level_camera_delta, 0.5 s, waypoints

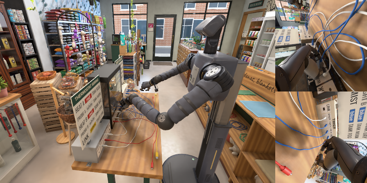R 72 582 1303, -5 79 62, -100 -1 -6, 3, tips 18 34 105, 18 61 106, 6 43 73, -10 40 65, -22 39 59. L -142 600 966, -70 71 3, -12 -8 -99, 3, tips 18 -34 106, 18 -60 108, 6 -44 63, -10 -43 56, -22 -42 51. Base. Camera 1526, 0 41 91, 100 0 0

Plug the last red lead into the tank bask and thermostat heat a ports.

R511504494500503500504t500497502i500502502m500500502r500500502l501500501 L545469477500492492504t500503501i500496500m500500507r500502507l501502506
